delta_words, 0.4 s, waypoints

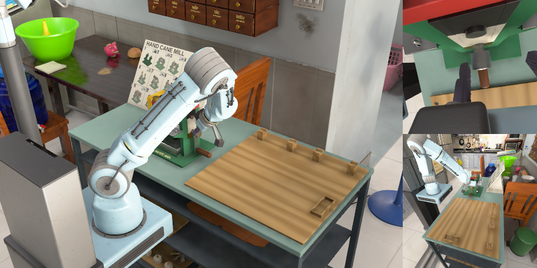R -41 834 1396, -46 79 41, 66 0 75, 72. Base. Camera 955, -1 52 86, 100 3 0

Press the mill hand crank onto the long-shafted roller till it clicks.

R right 9 up 68 near 8 tipaway 0 B500500500
